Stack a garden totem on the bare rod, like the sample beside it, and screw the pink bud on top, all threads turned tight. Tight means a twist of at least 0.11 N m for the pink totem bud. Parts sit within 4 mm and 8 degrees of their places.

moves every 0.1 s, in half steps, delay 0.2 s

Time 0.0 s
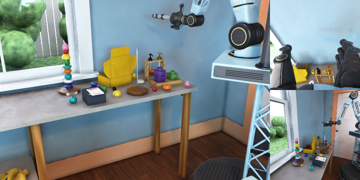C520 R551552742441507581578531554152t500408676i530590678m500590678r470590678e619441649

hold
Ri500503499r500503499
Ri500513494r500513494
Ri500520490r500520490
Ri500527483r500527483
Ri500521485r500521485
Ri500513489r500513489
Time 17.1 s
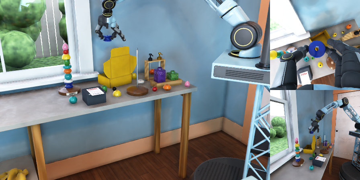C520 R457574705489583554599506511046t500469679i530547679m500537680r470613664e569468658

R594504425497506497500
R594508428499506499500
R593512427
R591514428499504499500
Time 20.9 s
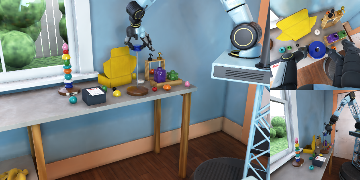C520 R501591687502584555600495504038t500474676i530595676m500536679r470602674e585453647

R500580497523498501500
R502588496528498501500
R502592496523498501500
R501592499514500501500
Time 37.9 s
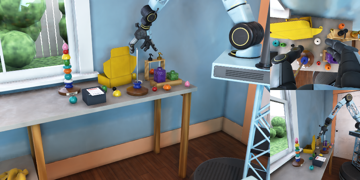C520 R506603720479588541587498549078t500450676i530540678m500551678r470616664e591457665

R498612540e421564523
R495610537r500504496e423570522
R494606532r500504496
R495588521
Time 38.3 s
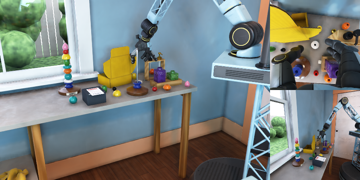C520 R507628730479588541587498549078t500450676i530540678m500551678r470620661e577470671

R497564511r500504496
R497532506
R500512503
R500502500r500504496
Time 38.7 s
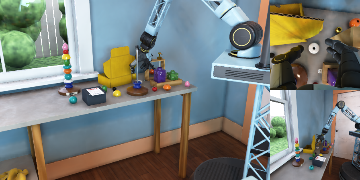C520 R506642734478588542587498549078t500450676i530540678m500551678r470618662e569479676

hold
Rr500504496
Rr500504496
hold
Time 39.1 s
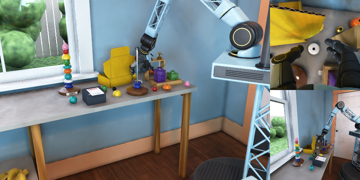C520 R506642734478588542587498549078t500450676i530540678m500551678r470616665e569480676

Rr500504496
hold
Rr500505496
Rr500505496
R500506500500498500500
R499522499r500504496
R499540499500496500500r500504496
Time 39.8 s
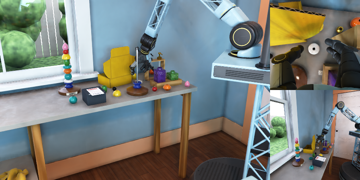C520 R506642734478588542587498549078t500450676i530540678m500551678r470619662e569480676

R499552499
R500552500r500504496
R500548500
R500542500r500504496
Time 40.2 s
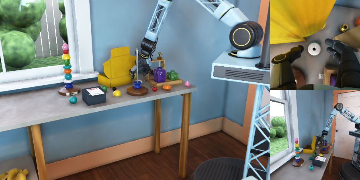C520 R505652733477588541586498551078t500450676i530540678m500551678r470617663e567487682

R500536500r500504496
R500526500
Rr500505496
R500504500r500505496
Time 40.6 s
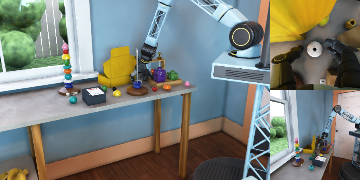C520 R505659733477588541586498551078t500450676i530540678m500551678r470616665e566493687

R500502500
Rr500504496
Rm500494500r500504496
Rt500505500m500491500
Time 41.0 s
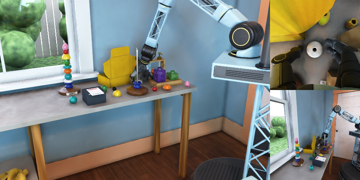C520 R505659733477588541586499551078t500450676i530540678m500551678r470619662e566493688

Rt500516500m500491501r500504496
Rm500491501
Rm500491500r500504496
Rm500491500r500504496
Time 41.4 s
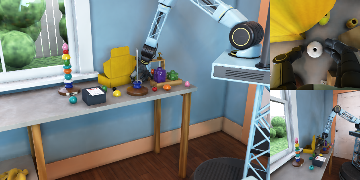C520 R505659733477588541586499551055t500461676i530540678m500539679r470617664e566493688

Rm500490499
Rm500490499r500505496
Rr500505496
hold
Rr500504496
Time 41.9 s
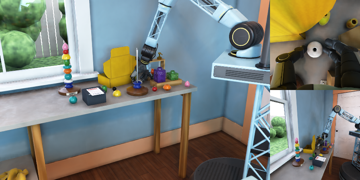C520 R505659733477588541586499551051t500462677i530540678m500535679r470618663e566493688

Rr500504496
hold
Rr500504496
R499502496499498499500
R492502488499490499500
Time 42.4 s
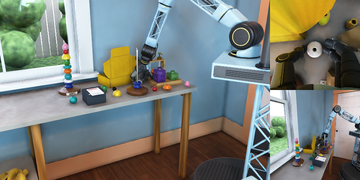C520 R505659733477588541586499551051t500462677i530540678m500535679r470618663e566493688

R485502478499482499500
R480504472499476499500
R477504469499474499500
R477504469497474500500
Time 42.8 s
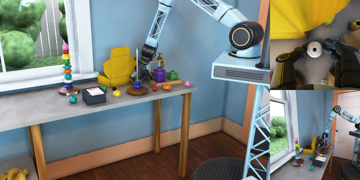C520 R503659730473589538581499559050t500462677i530540678m500536679r470617663e567493688

R479504468497474500500r500504496
R481504474497478500500
R485502478500482500500
R492502488500490500500r500505496
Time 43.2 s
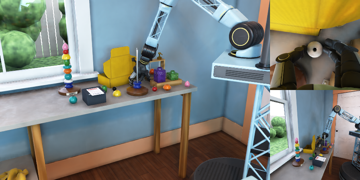C520 R499659724468589532569500572050t500462676i530540678m500536679r470616664e569493690

Rr500505496
hold
Rr500504496
Rm500493499
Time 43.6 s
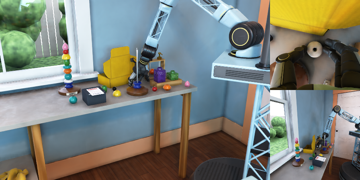C520 R498659723466589530566500575051t500462677i530540678m500536679r470620662e569493691

Rt500501500m500497500r500501499
Rt500499500m500501500r500501499
hold
Rt500499500m500501500
Rt500499500m500501500
Rt500497500i500519503m500503500r500505496
Rt500494500i500538502m500506499r500506495
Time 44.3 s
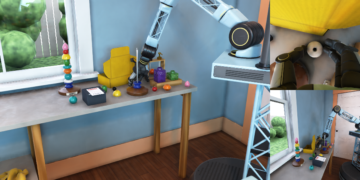C520 R498659723466589530566500575054t500461677i530541678m500538679r470616665e569493691

Rt500490499i500559492m500508498
R500502500t500490499i500547489r500505495
Rt500492499i500536486m500502500
Ri500522488r500505496
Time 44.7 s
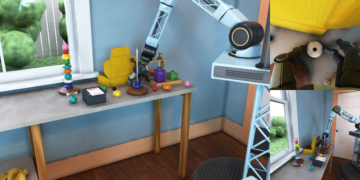C520 R498659723466589530566500575068t500453676i530596674m500544678r470620661e569493691

Ri500515490m500499500
Rt500497500i500512490
Rt500504500m500499500
Rt500507500i500502498m500490499r500501499
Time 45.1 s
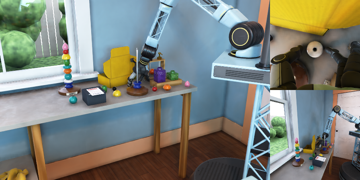C520 R498659723466589530566500575072t500449675i530620661m500544678r470622659e569493691

R500500500t500515499i500494505m500479496r500497502
Rt500519497i500492506m500473493r500493505
Rt500499500i500503498m500509501r500505496
Rt500496501m500515503r500506495
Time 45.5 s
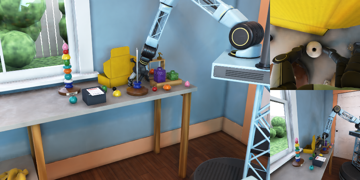C520 R498659723466589530566500575049t500458675i530618662m500531676r470614666e569493691

Rt500495501m500517502
Rm500506501r500505496
Rt500497501m500500499
Rm500497500r500505496
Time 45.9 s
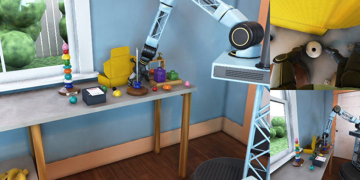C520 R498659723466589530566500575068t500455676i530625657m500546678r470621660e569493691

Rr500503497
Rt500498500
Rr500502498
Rr500504497
